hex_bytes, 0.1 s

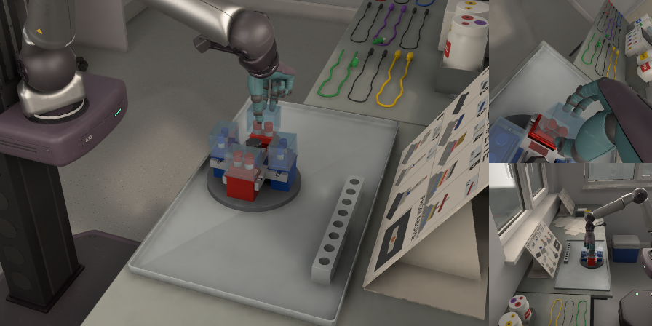R 34 640 1080, 1 100 -1, 33 0 94, 35, tips 15 21 124, 24 71 125, 6 71 125, -10 43 56, -22 42 51. Base. Camera 778, 0 58 82, 100 1 0

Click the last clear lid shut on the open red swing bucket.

7FE7FC834800800800CBE800800800800800800800800800800800800800800800800800800
